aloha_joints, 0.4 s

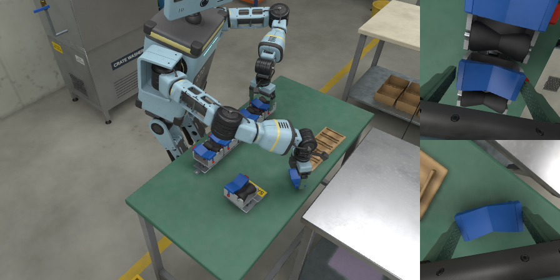R joints 97 28 -101 53 93 -73 -2, 616 -281 30, 0 0 -100, 46 -89 0, 93. L joints 112 23 -111 117 86 -72 -17, 365 67 91, 1 1 -100, -94 34 0, 104. Torso joints 480. Base. Camera 639 -1271 1150, -27 67 -69, 93 36 -3
[1.950, 0.405, -1.931, 2.039, 1.496, -1.250, -0.289, 0.94, 1.698, 0.482, -1.765, 0.920, 1.623, -1.274, -0.038, 0.85, 0.480, 0.000, 0.000, 0.000]

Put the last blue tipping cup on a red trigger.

[1.984, 0.435, -1.904, 2.065, 1.536, -1.276, -0.303, 0.94, 1.738, 0.532, -1.764, 1.046, 1.603, -1.299, 0.022, 0.79, 0.480, 0.000, 0.000, 0.000]
